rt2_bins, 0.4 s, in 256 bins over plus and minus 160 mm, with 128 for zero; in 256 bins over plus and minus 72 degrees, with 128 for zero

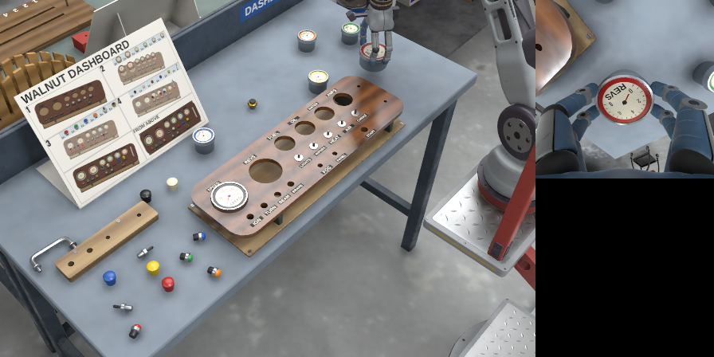R 802 -165 91, 0 0 -100, 80 -59 0, 71, tips 19 -44 147, 18 44 147, -18 45 147, -18 -45 146. Base. Camera 1 1103 1184, 46 -48 -74, -72 -69 0

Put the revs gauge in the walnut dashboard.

0 118 196 170 128 128 154 141 128 128 128 128 128 128 128 128 128 128 128 128 128 128 128
